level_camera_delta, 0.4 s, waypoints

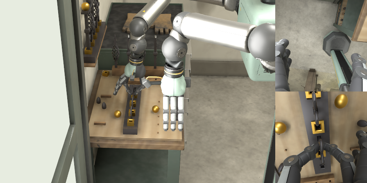R -29 1075 1750, -9 100 -1, -99 -9 8, 0, tips 0 -10 144, 23 79 145, 0 7 147, -23 77 145. L 106 842 1237, 0 100 0, 3 0 100, 126, tips 0 76 145, 23 -74 147, 0 -74 147, -23 -74 147. Base. Camera 2025, 0 52 85, 100 1 0

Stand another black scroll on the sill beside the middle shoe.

R500518500500500500500t500519490i500500500m500470481r500500500 L500500500500500500500
